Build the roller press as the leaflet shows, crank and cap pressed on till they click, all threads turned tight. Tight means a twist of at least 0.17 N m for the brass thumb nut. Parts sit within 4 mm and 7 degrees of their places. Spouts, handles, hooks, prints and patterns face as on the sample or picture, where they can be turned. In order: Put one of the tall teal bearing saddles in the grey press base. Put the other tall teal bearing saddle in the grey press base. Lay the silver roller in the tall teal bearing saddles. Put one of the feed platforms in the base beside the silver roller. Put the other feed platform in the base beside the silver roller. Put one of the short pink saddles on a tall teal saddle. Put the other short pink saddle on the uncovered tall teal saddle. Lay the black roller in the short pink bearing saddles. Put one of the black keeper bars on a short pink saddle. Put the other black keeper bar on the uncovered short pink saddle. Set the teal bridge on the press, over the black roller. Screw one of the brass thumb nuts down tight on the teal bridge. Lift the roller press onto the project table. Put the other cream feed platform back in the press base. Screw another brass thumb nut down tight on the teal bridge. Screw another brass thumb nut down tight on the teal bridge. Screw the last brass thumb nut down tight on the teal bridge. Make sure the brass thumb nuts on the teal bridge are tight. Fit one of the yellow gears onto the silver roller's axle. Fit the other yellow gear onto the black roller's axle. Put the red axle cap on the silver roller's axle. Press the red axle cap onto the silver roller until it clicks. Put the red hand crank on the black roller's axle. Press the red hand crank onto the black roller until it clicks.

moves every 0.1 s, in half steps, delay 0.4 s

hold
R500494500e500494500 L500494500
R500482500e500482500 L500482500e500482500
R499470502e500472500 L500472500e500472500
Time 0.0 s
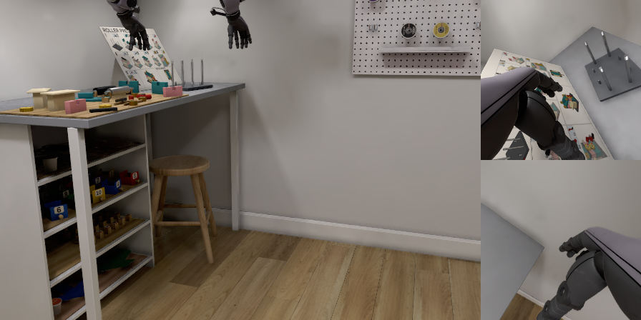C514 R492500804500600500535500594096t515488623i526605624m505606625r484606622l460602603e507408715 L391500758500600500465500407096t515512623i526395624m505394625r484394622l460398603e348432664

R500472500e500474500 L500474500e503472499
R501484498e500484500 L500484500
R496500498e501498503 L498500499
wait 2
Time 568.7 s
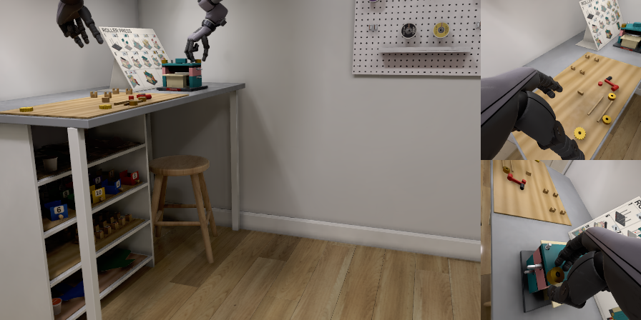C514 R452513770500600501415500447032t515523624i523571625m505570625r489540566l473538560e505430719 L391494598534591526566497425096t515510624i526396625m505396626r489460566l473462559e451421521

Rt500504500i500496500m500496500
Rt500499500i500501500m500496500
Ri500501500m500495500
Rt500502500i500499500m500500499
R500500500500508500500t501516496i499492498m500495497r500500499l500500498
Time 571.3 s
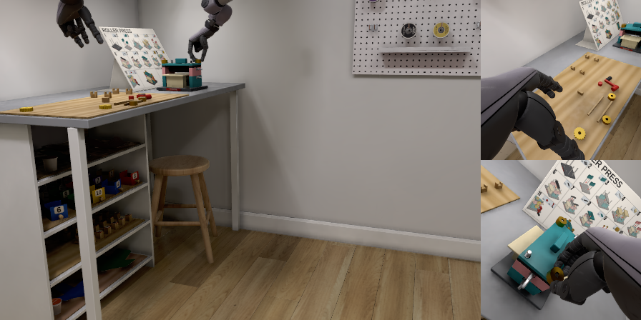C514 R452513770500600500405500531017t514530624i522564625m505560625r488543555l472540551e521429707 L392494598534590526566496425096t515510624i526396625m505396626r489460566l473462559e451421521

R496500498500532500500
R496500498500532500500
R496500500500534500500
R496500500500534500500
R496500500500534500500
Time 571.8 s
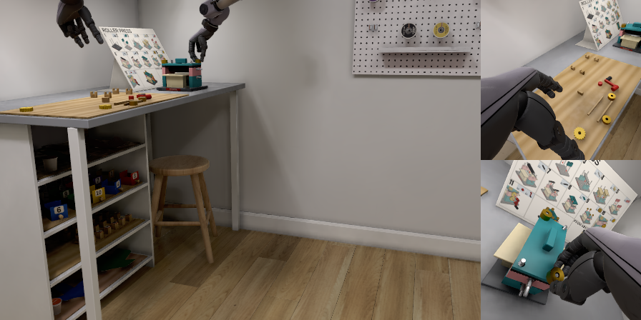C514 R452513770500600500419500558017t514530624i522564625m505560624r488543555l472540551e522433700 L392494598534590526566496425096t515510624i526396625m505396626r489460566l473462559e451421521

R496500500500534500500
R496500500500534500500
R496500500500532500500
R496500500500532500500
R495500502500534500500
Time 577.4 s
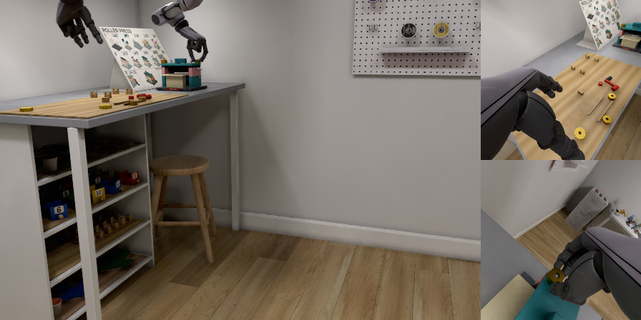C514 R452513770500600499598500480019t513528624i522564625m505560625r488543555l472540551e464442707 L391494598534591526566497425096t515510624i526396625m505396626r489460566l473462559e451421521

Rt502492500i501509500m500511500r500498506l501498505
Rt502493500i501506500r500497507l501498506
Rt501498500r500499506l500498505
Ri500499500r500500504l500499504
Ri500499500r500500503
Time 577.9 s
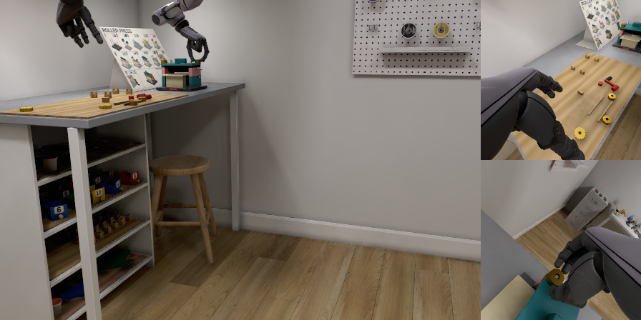C514 R452513770500600499598500480030t513523624i523570625m505568625r488542557l472540552e465442707 L392494598534590526566497425096t515510624i526396625m505396626r489460566l473462559e451421521

hold
Rr500500501
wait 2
R498494499502458501500
R497490501504416502500
R500496496503400499500
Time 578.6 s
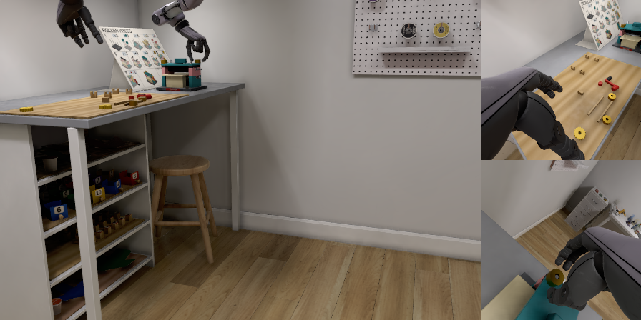C514 R452513770500600499598500480038t515520624i523573625m505573625r489540566l473537559e465442707 L392494598534590526566497425096t515510624i526396625m505396626r489460566l473462559e451421521

R500498500501396498500
R500500500500396500500
R503500499500398500500
R503500499502396501500
R500500500502396501500
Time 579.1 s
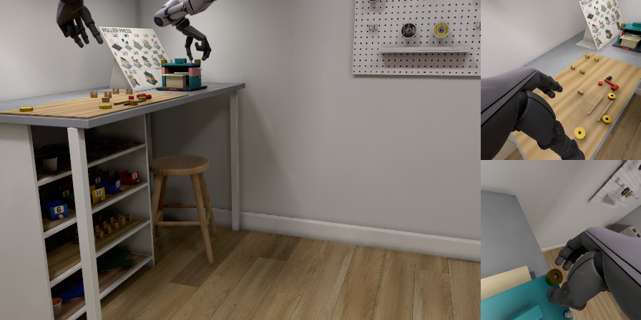C514 R451511770500600500593500537038t515520624i523573625m505573625r489540566l473537559e474447697 L392494598534590526566496425096t515510624i526396625m505396626r489460566l473462559e451421521

R500500500502396501500
R500500500502398501500i500499500m500499500
R500504500500396500500t500504500i500495500m500496500
R500508500500402500500m500496500
R500506500501438503500i500495500m500496500
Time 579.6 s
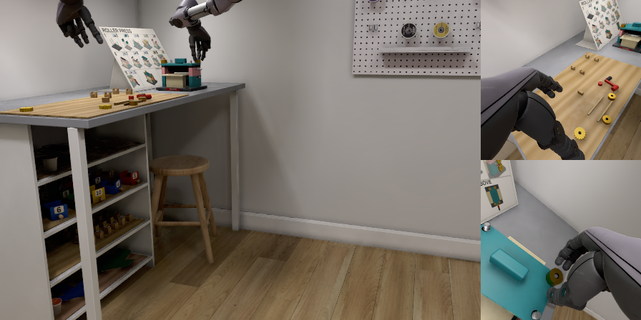C514 R452512770500600500525500597038t515520624i523573625m505573625r489540566l473537559e498449686 L392494598534590526566496425096t515510624i526396625m505396626r489460566l473462559e451421521

R502502501501478503500t500503500i500495500m500496500
R500500500i500495500m500496500
Rt500503500i500501500m500496500
Rt500503501i500501500m500496501
Rt500503501m500496501
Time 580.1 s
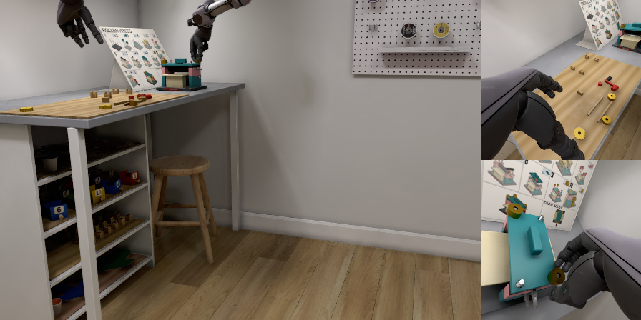C514 R452513770500600501453499588030t515523624i522567625m505569625r489540566l473537559e516440691 L392494598534590526566497425096t515510624i526396625m505396626r489460566l473462559e451421521

Rt500504500m500500499
Rt500506500m500501499
Rt501507498i500496499m500494498
Rt502516495i499491497m500488496r500500497l500501498
R498500499500506500500t503524491i499486496m500484494l500500497
R498500499497514501500t503528489i499485496m500483493r500500497
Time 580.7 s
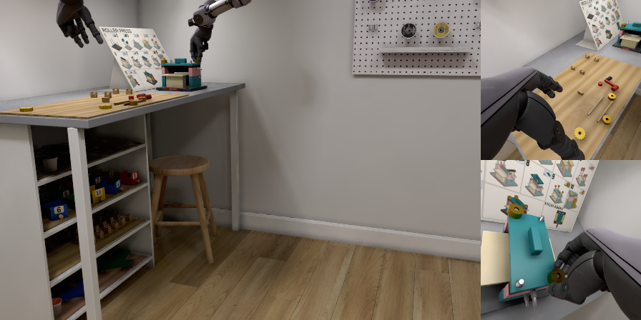C514 R452513770500600501453499588023t515528625i522567626m505565626r489540566l473537559e516440691 L392494598534590526566497425096t515510624i526396625m505396626r489460566l473462559e451421521

R498500499497520501500t504532486i499484495m500482492r500500497l500500498
R501500498500524500500t506535484i499483494m500480491r500500497l500500498
R501500498500524500500t508539481i498481493m500478489r500500497l500500498
R501500498498524499500r500501497l500501498
R498500499498524499500l500501498
R498500499500524500500r500501498l500501498
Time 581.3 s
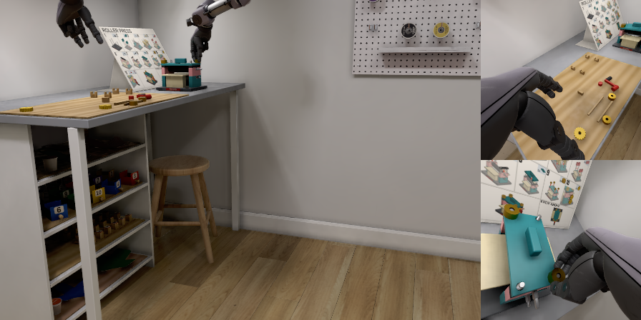C514 R452513770500600500460500592018t513530624i522564625m505563626r489540562l473538556e515441690 L392494598534590526566497425096t515510624i526396625m505396626r489460566l473462559e451421521

R499500497500520500500
R501500498500514500500t510538481r500501498l500501498
R500500500500510500500
R500500500498508499500
R500500500498508499500
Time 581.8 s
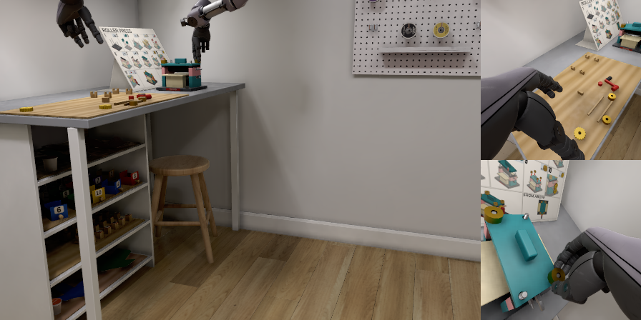C514 R452513770500600500482500598017t511531624i522564625m505563626r488541558l473539553e511444688 L392494598534591526566497425096t515510624i526396625m505396626r489460566l473462559e451421521

R500500500500510500500t511538481r500501500l500501500
R500500500500510500500
R498500499498508499500
R498500499498508499500
R498500499500508500500
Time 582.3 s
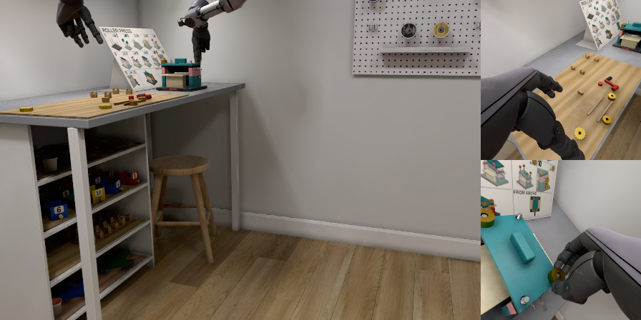C514 R452513770500600500491500600017t511531624i522564625m505563626r488542556l472540551e509445687 L392494598534590526566497425096t515510624i526396625m505396626r489460566l473462559e451421521

R500500500500508500500
R500500500500500500500t511538480i498481492
hold
hold
hold
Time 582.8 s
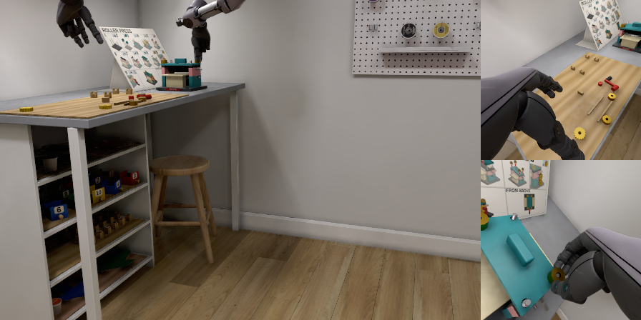C514 R452513770500600500498500600017t512531624i522564625m505563626r488543556l472540551e507446687 L392494598534590526566497425096t515510624i526396625m505396626r489460566l473462559e451421521

hold
Rt510537482i498481493m500480490
Rt505519494i499491497m500490496
Rt499500500i500499500m500499500
Rt500499500i500501500m500501500
hold
Rt501500500i500501500m500501500
Ri500501500m500501500
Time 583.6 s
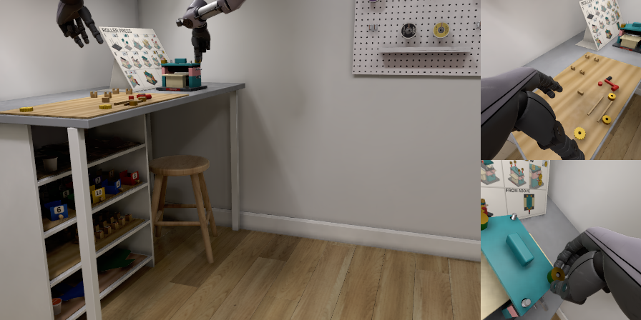C514 R452513770500600500498500600018t513530624i522565625m505563626r488543556l472540551e507446687 L392494598534590526566496425096t515510624i526396625m505396626r489460566l473462559e451421521

Rt501495500i500505500m500506500r500500501l500500501
Rt502491499i501509500m500510499r500498505l500499504
Rt501491500i501509500m500510499r500499505l501497505
Rt501495500i500505500m500505499r500499505l501498506
Ri500501500m500501500r500499505
Ri500499500l500500503
Ri500498500r500499503
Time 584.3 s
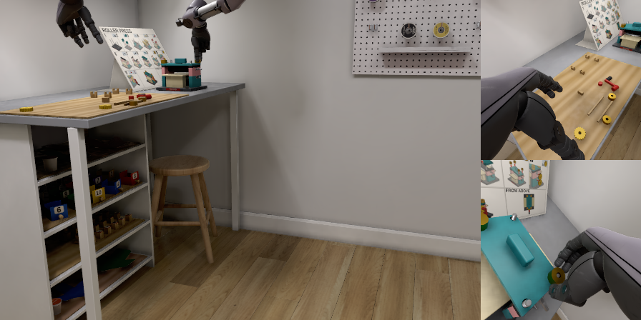C514 R452513770500600500498500600032t514524624i523572625m505570626r488542558l472540552e507446687 L392494598534590526566497425096t515510624i526396625m505396626r489460566l473462559e451421521

hold
R500498500
hold
hold
hold
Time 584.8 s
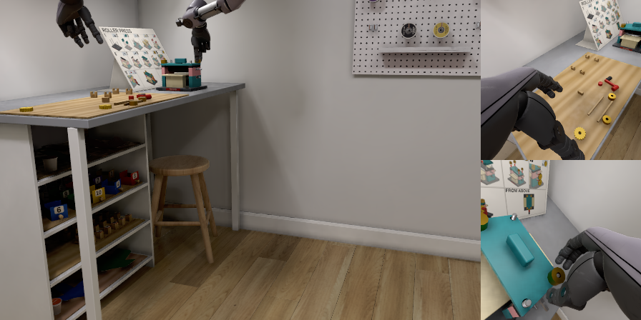C514 R452513770500600500498500600041t515519624i523575625m505575625r489540565l473538559e507446687 L392494598534590526566497425096t515510624i526396625m505396626r489460566l473462559e451421521

R500502500t500503500i500497500m500497500
R502502501500498500500t500504500i500496500m500495500
Rt500504500i500496500
Rt500504500i500496500m500495500
Rt500503500i500496500m500495500
Rt500503500i500496500m500495500
Rt500503500i500496500m500495500
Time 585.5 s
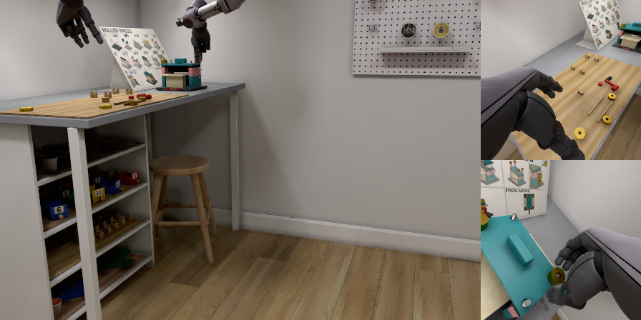C514 R452513770500600500498500600036t515521624i523572625m505572625r489540566l473538559e507446687 L391494598534591526566497425096t515510624i526396625m505396626r489460566l473462559e451421521

Rt500504500i500496500m500495500
Rt500504500i500501500m500495500
Rt500504500i500501500m500501500
Rt501513496i499492498m500493497r500500499l500500499
Rt503525491i499485496m500487494r500500497l500500497
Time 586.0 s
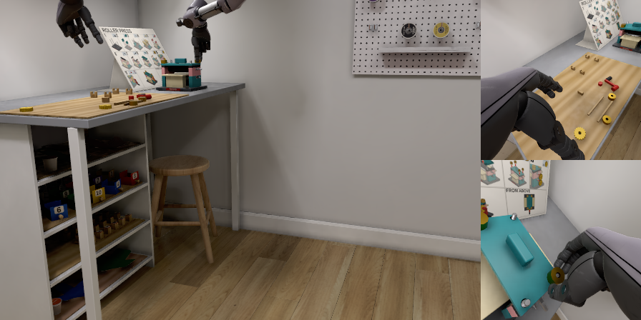C514 R452513770500600500497500600025t515526624i522566625m505565625r489540566l473538559e507445687 L392494598534590526566497425096t515510624i526396625m505396626r489460566l473462559e451421521

R500500500500502500500t503525491m500486494
R498500499500506500500t503526490i499485495m500486494r500500497l500500498
R499500497500512500500t504527489m500486493r500500497l500500498
R499500497500514500500t504528489i499484495l500500498
R498500499500514500500t505531487i499482494m500484492r500500497l500500498
R500500500500514500500t507534484i498480493m500482491l500501498
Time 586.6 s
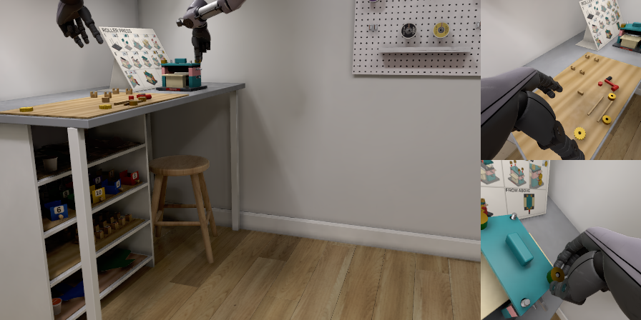C514 R452513770500600500498500600018t515530624i522565625m505562625r489540563l473538557e507446687 L392494598534590526566497425096t515510624i526396625m505396626r489460566l473462559e451421521

R500500500500514500500t508536482i498479492m500481490r500501497l500501498
R501500498498514499500l500501498
R501500498498514499500r500501498l500501498
R500500500500512500500t510535483r500501499
R500500500500508500500
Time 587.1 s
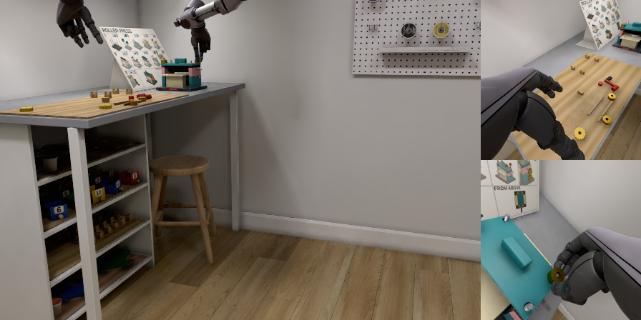C514 R452513770500600500509500600017t512531623i522564625m505562625r489540559l473538554e504447686 L392494598534591526566497425096t515510624i526396625m505396626r489460566l473462559e451421521

R500500500500506500500r500502499l500501500
R500500500498506499500
R500500500498506499500
R500500500500506500500t511536482
R501500498500506500500
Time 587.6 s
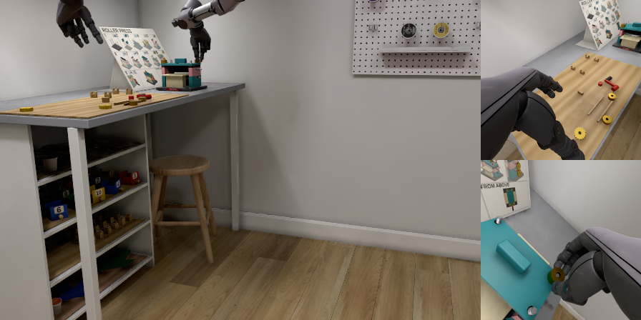C514 R452513770500600500519500598017t512531623i522564625m505562625r488542556l472540551e501448686 L392494598534590526566497425096t515510624i526396625m505396626r489460566l473462559e451421521

R500500500500506500500
R500500500500506500500
R500500500500506500500
R500500500500500500500
hold
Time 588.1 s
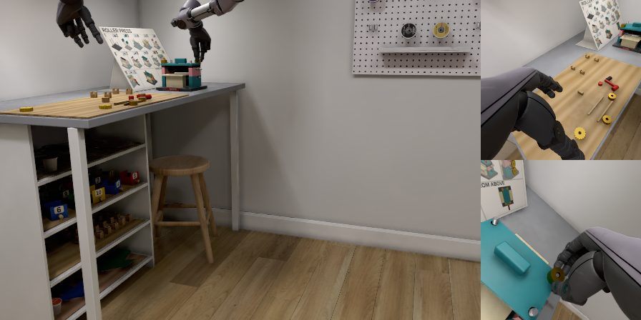C514 R452513770500600500524500597017t512531623i522564625m505562625r488543556l472540551e500448686 L392494598534590526566497425096t515510624i526396625m505396626r489460566l473462559e451421521

hold
Rt511536482
hold
Rt509530488i499483494m500485493
Rt503512497i499493498m500494498
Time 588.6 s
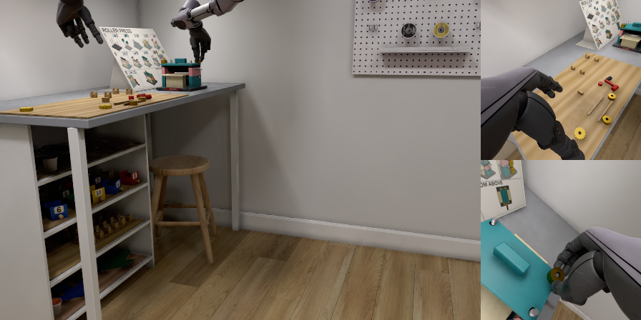C514 R452513770500600501525499597017t513531623i522564625m505562625r488543556l472540551e500448686 L392494598534590526566497425096t515510624i526396625m505396626r489460566l473462559e451421521

Rt499500500i500501500m500501500
R500500500
Rt500500499i500501500
Rm500500499
Rt500498500i500502500m500502500
Rt501494500i501506500m500507500r500499502l500499502
Rt502490500i501509499m500511500r500499505l501498505
Rt502493501i501507500m500508500r500499505l501498506
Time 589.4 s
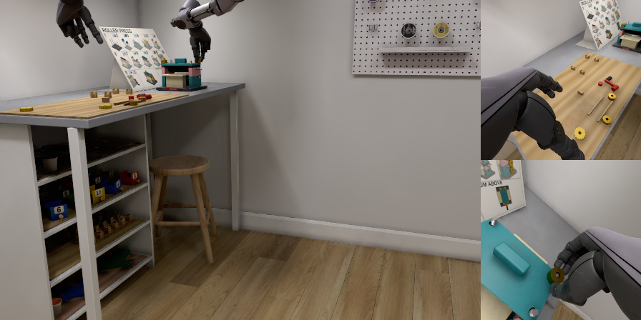C514 R452513770500600500525499597022t513528623i522567626m505564625r488543556l472540551e500448686 L392494598534590526566497425096t515510624i526396625m505396626r489460566l473462559e451421521

Ri500502500r500499505l500499505
Rr500499505l500499503
Rr500499504
Rr500499503l500500501
hold
hold
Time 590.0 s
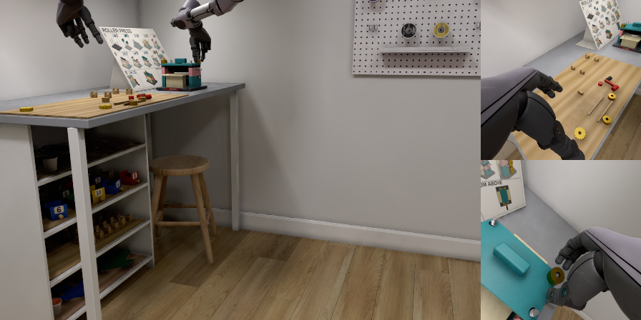C514 R452513770500600500525499597041t515519624i523575625m505574625r488542561l473538557e500448686 L392494598534590526566497425096t515510624i526396625m505396626r489460566l473462559e451421521

R500496500t500499500i500501500m500502500
R500478500i500502500
R498458499498498499500
R495450491490486488500t500499500
R488454483480472477500
R481466475470458470500
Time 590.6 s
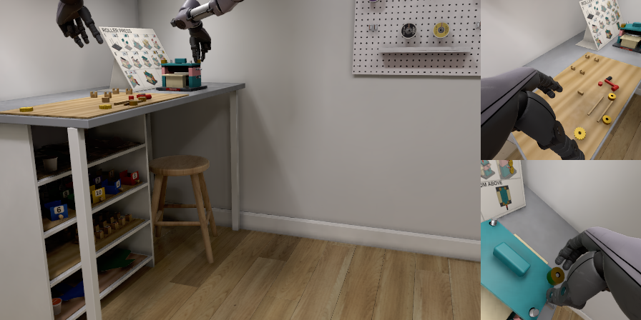C514 R452513770500600500525499597041t515519625i523575625m505575625r489540566l473538559e500448686 L392494598534590526566497425096t515510624i526396625m505396626r489460566l473462559e451421521

R477482469465450467500
R477490466462446468500
R477492466462446472500
R480494468463444475500
R479496465462440477500
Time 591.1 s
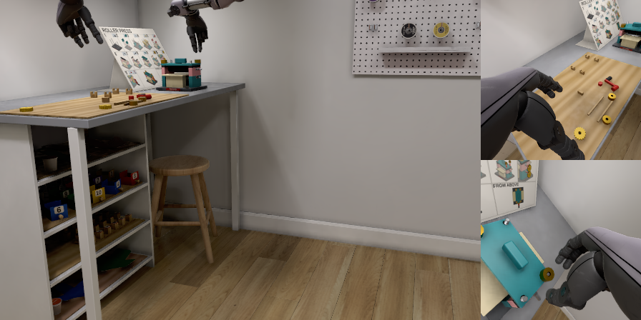C514 R450502766515598489508510599043t515518625i523576625m505576625r489540566l473538559e500447689 L392494598534590526566497425096t515510624i526396625m505396626r489460566l473462559e451421521

R481496466462440481500
R480498463461440485500
R482500464461440488500
R482500464463438493500
R483500463464436496500
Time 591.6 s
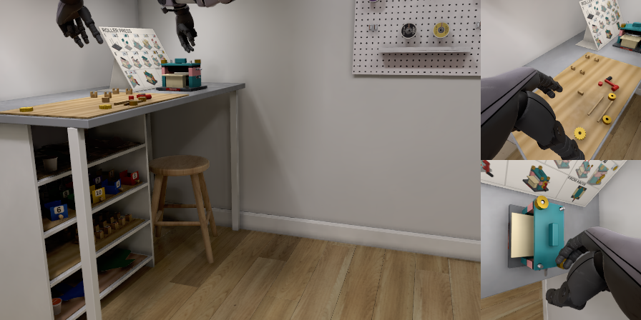C514 R446499756549583475466545583044t515518625i523576625m505576625r489540566l473538559e488449691 L392494598534591526566497425096t515510624i526396625m505396626r489460566l473462559e451421521

R485502463465438498500
R485502463463436502500
R486500464464438505500
R486502464464436509500
R486508464465438512500
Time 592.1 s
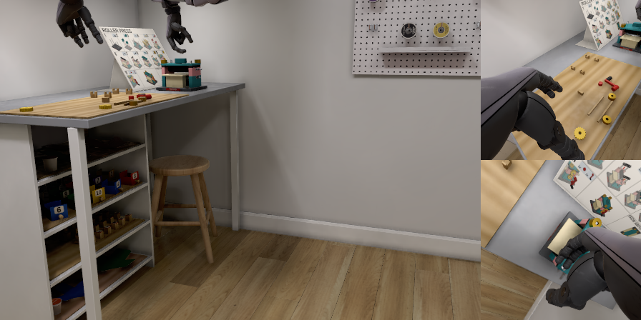C514 R442498747569570484437570534044t515518625i523576625m505576625r489540566l473538559e479450691 L392494598534590526566497425096t515510624i526396625m505396626r489460566l473462559e451421521

R488522465466438515500
R488538465469438518500
R491546464470440521500
R493548465469440523500
R492550467469438527500
